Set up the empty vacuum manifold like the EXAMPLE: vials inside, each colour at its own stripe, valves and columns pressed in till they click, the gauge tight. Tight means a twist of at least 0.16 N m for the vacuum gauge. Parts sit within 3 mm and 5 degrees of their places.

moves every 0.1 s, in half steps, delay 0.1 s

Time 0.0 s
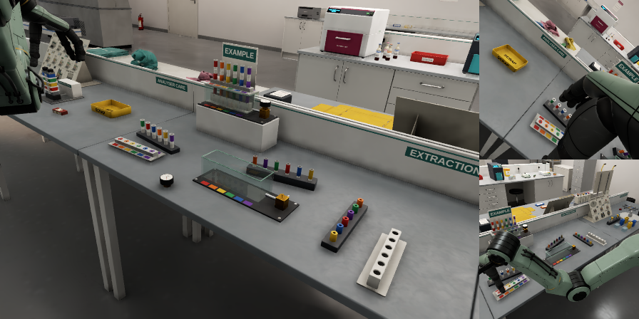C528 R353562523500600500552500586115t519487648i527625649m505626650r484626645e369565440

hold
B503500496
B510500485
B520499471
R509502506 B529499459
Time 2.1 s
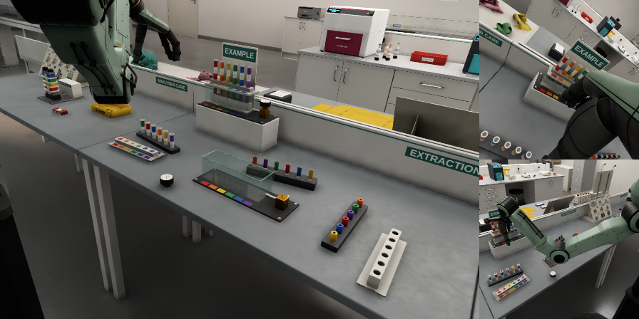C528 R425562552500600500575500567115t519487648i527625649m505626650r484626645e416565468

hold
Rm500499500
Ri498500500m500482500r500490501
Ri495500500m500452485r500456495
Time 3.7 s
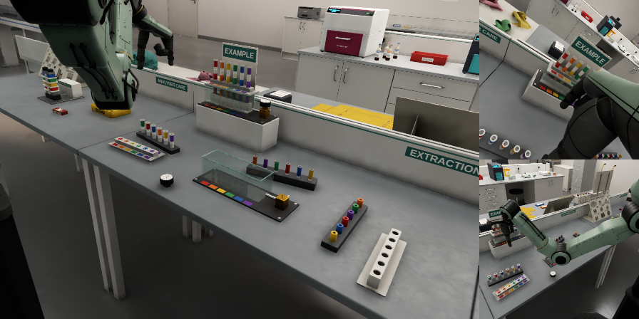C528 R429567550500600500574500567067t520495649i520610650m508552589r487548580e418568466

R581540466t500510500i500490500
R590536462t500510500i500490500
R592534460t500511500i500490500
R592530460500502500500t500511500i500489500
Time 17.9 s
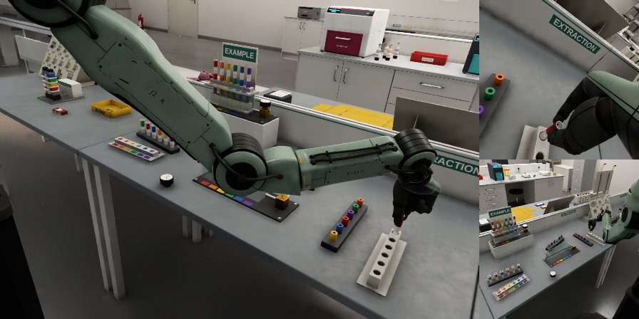C528 R607628422500600502578498563000t519543649i521571650m508553585r487549575e501579391

R500522498
R500520500
R500514500
hold
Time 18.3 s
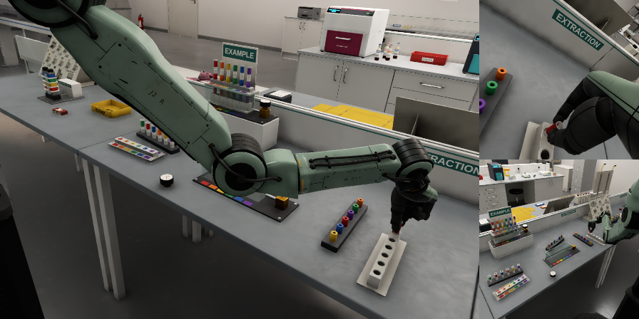C528 R607633422500600502578498563000t519542649i521571650m508553585r487549575e501580391

hold
hold
R500502500t500501500i500499500
Rt500499500i500499500
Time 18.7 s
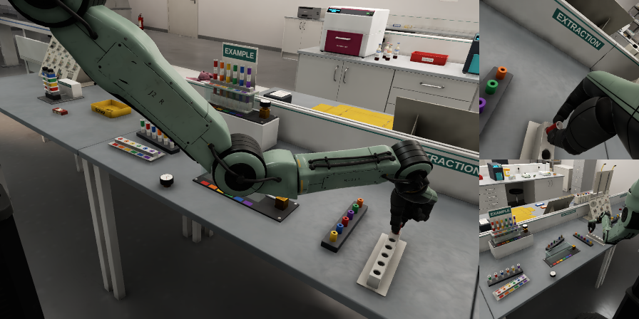C528 R607634422501600502578498563000t519542649i521571650m508553585r487549575e500580391

Ri500501500
Rt500499500
R500492500t500499500i500502500
R500480500
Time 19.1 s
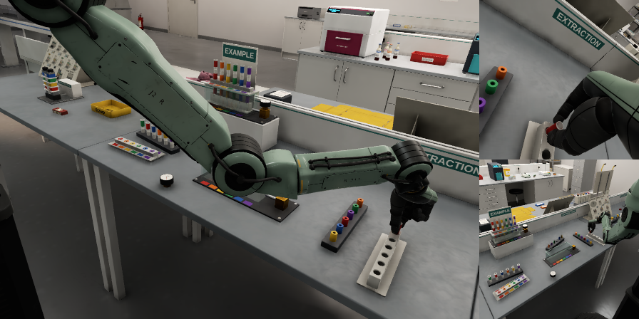C528 R607634422500600502578498563002t519541649i521572650m508553585r487549575e500580391

R500466500t500495500i499505500
R497456504t500494500i499505500m500500502r500500502
R482456517500504500500m500500503r500499503
R466462534500510502500r500499503
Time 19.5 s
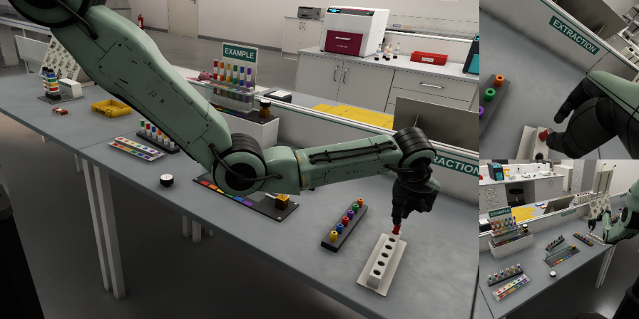C528 R606626423501600502578498562010t519536649i521577650m508553586r487549576e500580392

R448470552500512502500m500500502r500500502
R433474568500512500500m500500502r500500502
R425482574500512500500
R425486576500512502500
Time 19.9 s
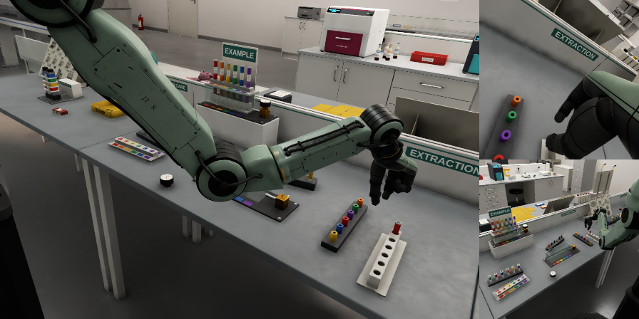C528 R594619435501600502584498555012t519535649i520578650m508553589r487548579e491587397

R427490577500512502500
R427492575500510502500
R425494574500510502500
R425494576498510502500
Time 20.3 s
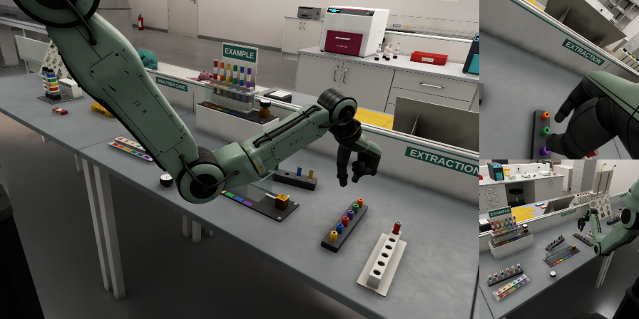C528 R578617451501600502588498547012t519535649i520578650m508553589r487548580e480593403

R425496574498510502500
R427498575500510502500
R427498575500510502500
R425500574500510500500
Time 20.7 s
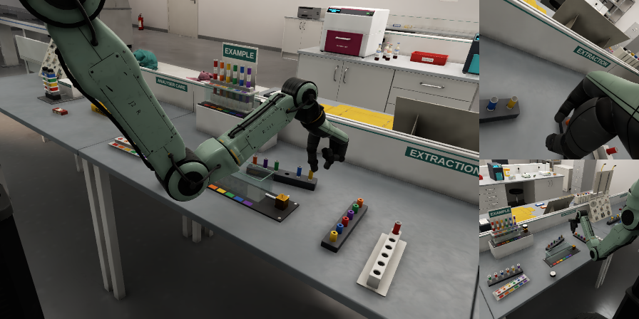C528 R561616468501600501592499539012t519535649i520578650m508553589r487548580e470596410

R425502574500510500500
R427502575500508502500
R427504575500510502500
R427506575500510502500
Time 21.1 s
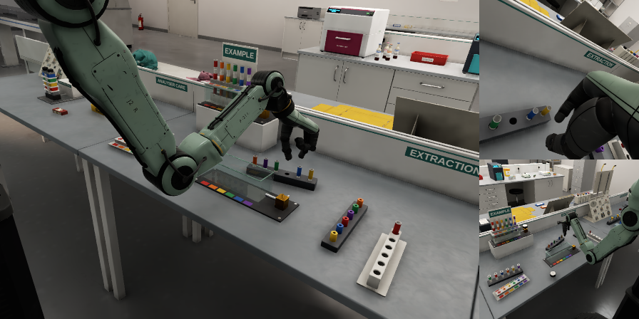C528 R544616485501600500595499532012t519535649i520578650m508553589r487548580e463598416

R425508574500510502500
R426510572500512500500
R430512569500512500500
R437516565500510502500
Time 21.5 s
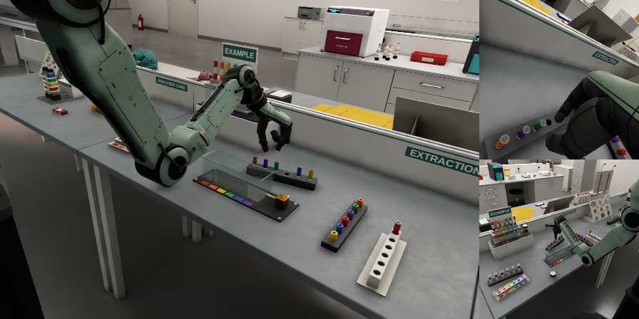C528 R528618501501600500597499523012t519535649i520578650m508553589r487548580e456597423

R450524551500510502500
R464528535500510500500
R482528519
R495526505
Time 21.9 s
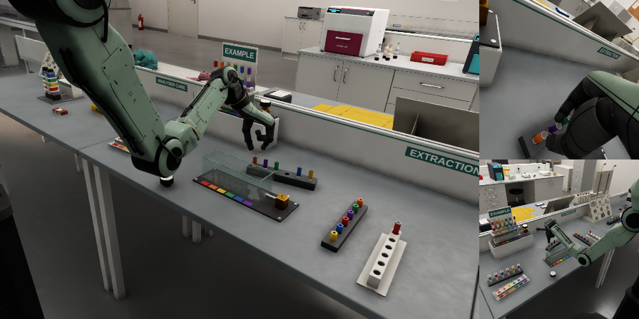C528 R518624511501600500599500515012t519535649i520578650m508553589r487548580e453595429

R500516498
hold
hold
hold
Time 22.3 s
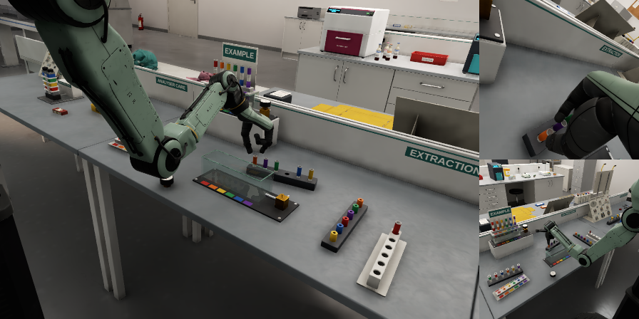C528 R518627511500600500599500516012t519535649i520578650m508553589r487548580e452596429

R498506500
R498514498500500502500
R500528498
R500538500t500503500i500497500
R500532500t501507500i501494500
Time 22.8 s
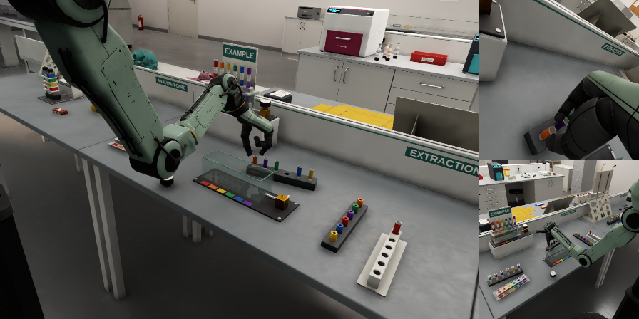C528 R518630511500600500599500516012t519535649i520578650m508553589r487548580e452596428

R500516500i501494500
Rt500506500i501494500
R498502500t500502499i500498499
Rt500504499i500496499m500500498r500500498
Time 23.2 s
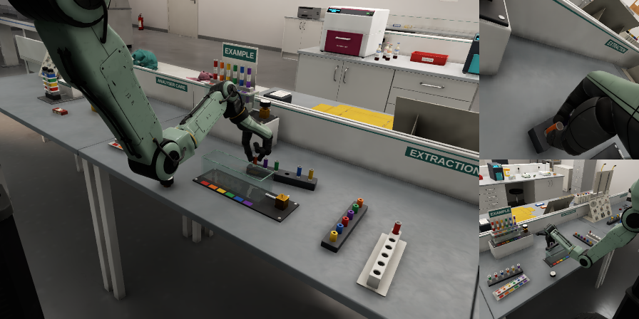C528 R518634511499600499599501516002t520541649i521572651m508553589r487548580e451596427

R500500500m500500497r500500497
Rt500504499m500500496r500500497
Rr500501497
R500494500i501496499m500500498
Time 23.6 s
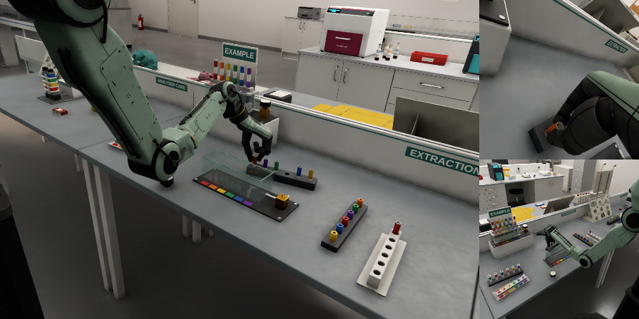C528 R518634511500600500599501516001t519542649i521571650m508553586r487548577e451596427

R500490500
R500482500
R500476500
R500468500
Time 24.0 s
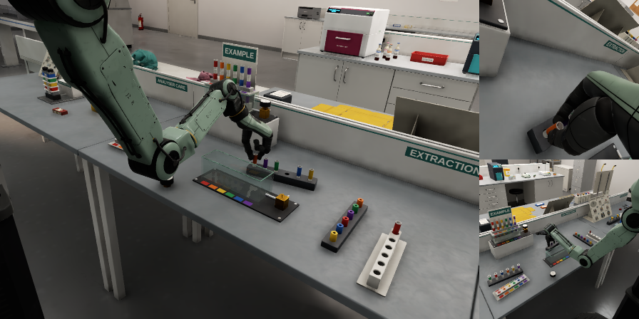C528 R518632511500600500599500516000t519542649i522571650m508553585r487549575e451596428

R500460498
R503450495
R510440490
R526434473
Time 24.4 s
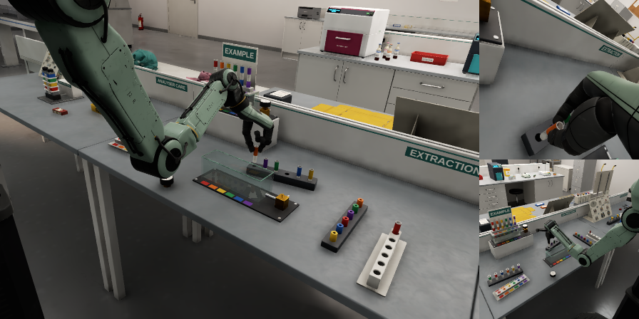C528 R518623510500600500599500516000t519542649i522571650m508553585r487549575e452595429

R542434454
R554444438
R562456429
R567470426
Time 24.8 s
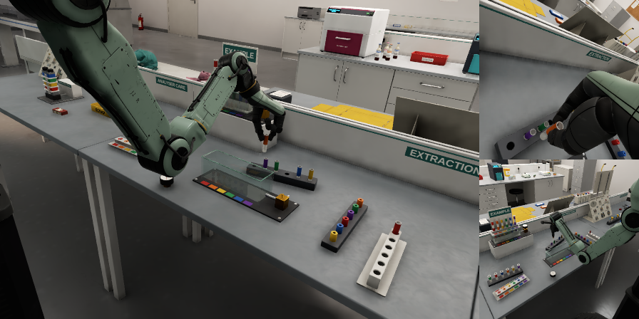C528 R526609501500600500599500516000t519542649i522571650m508553585r487549575e457594429

R569480425500502500500t502503499m500500499r500500499
R569486423
R569490423
R570496421
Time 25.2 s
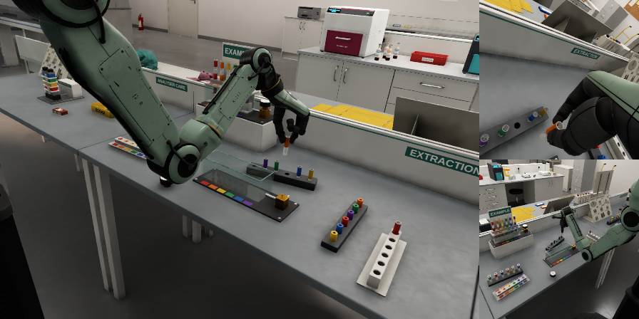C528 R541604484499600500599501515001t520542649i522571650m508553584r487549574e464595422

R570500421
R567502422
R567506422
R569508423
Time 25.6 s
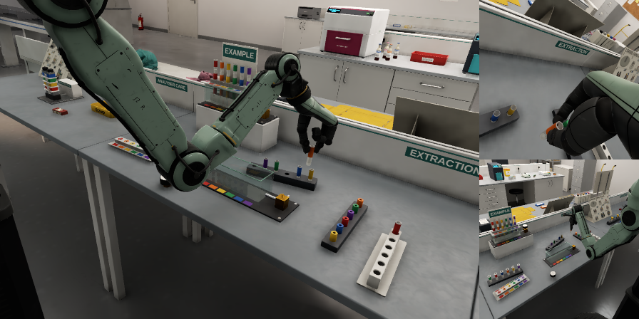C528 R557604467499600500599501515001t520542649i522571650m508553584r487549574e471595415

R569510423
R570512421
R567514422
R567516422
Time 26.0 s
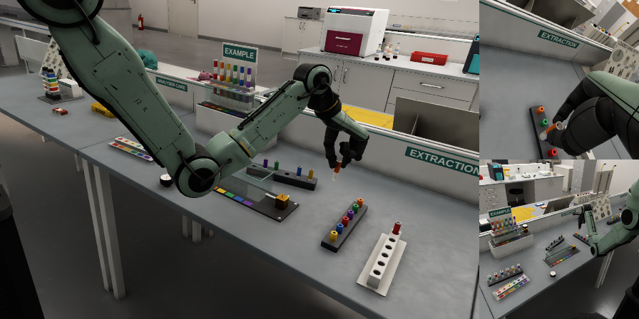C528 R572606449499600500599501515001t520542649i522571650m508553584r487549574e477593408

R567520422
R567522424
R567526426
R564528430
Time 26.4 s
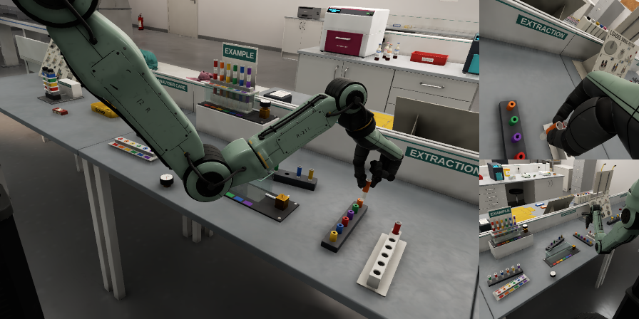C528 R587611432499600500599501515001t520542649i522571650m508553584r487549574e484591401

R556532436
R543534450
R530536465
R515532485
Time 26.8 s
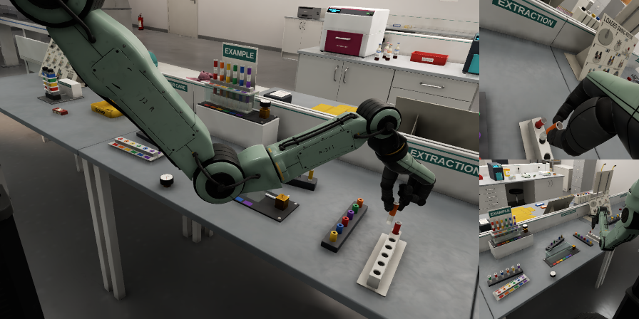C528 R600618417499600500599501515001t520542649i522571650m508553584r487549574e491587396

R505526497
R498516502
hold
hold
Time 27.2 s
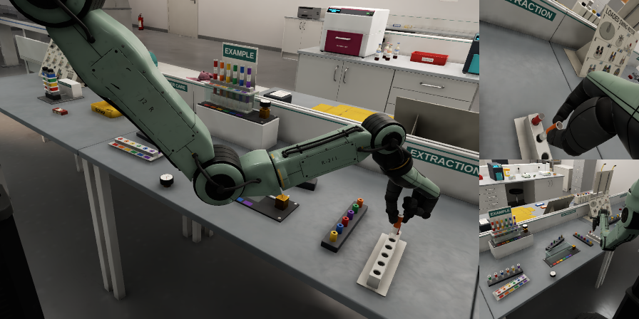C528 R602623415499600500599501515001t521542649i522571650m508553584r487549574e490588394

hold
R500508498501500494500
R499514496502500490500
R499514496502500492500
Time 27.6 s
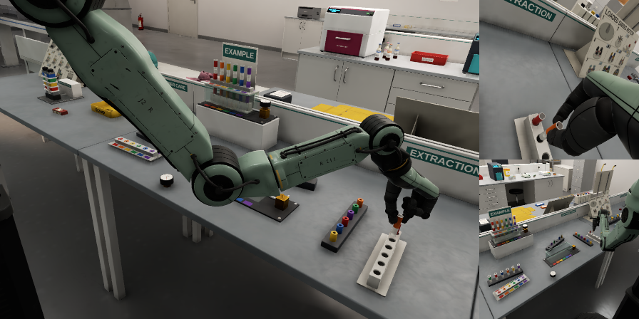C528 R602624415501600500599499515001t521542649i522571650m508553584r487549574e489588394

R500512498
R500518500
R500522502
R500524502
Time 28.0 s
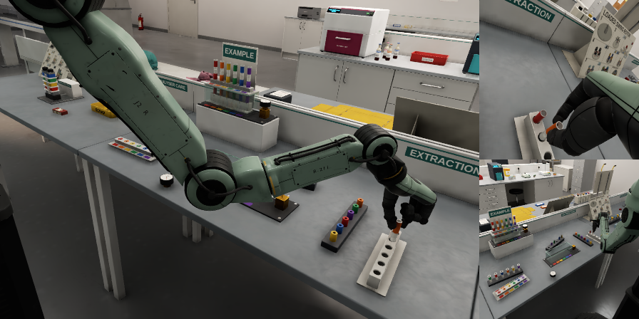C528 R602628415505600501599495515001t521542649i522571650m508553584r487549574e487590394

R500522500
R500518500
R500514500
hold
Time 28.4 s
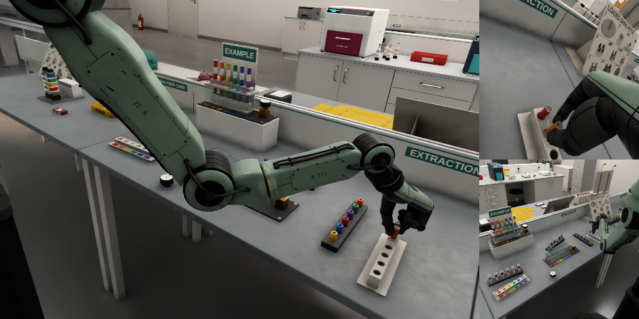C528 R602632415505600501599495515001t521542649i522571650m508553584r487549574e486591394

hold
hold
R500502500t500502500i500498500
Rt499500500i500499500
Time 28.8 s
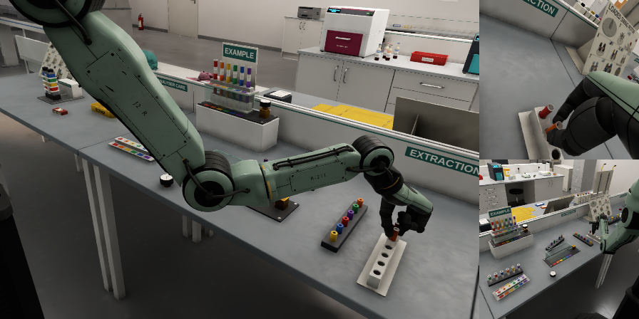C528 R602633415505600501599495515001t521542649i522571650m508553584r487549574e486591394

Rt500499500i500501500
hold
R500492500t501499500i500502500
R498480500t501498500
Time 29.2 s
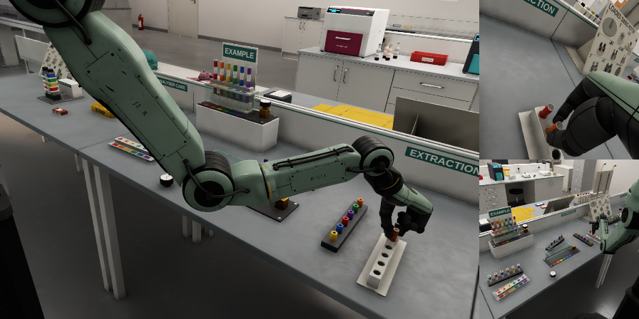C528 R602634415505600501599495515003t520541649i522572651m508553584r487549574e486591394

R500466500t500495500i499505500
R500458502t499495500i499505500m500500502r500500503
R492454517m500499504r500499504
R482458537500498502500r500499504
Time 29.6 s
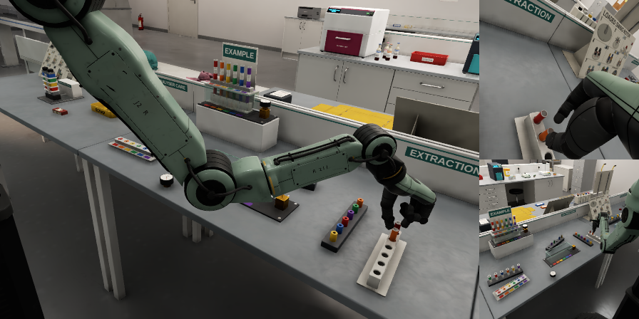C528 R601626415505600501599495515010t520536649i521577651m508553585r487549576e486590394

R469464561500496502500m499500503
R461472580500496502500
R457480587m500500502r500500501
R457484589500498502500i500500499m500500501
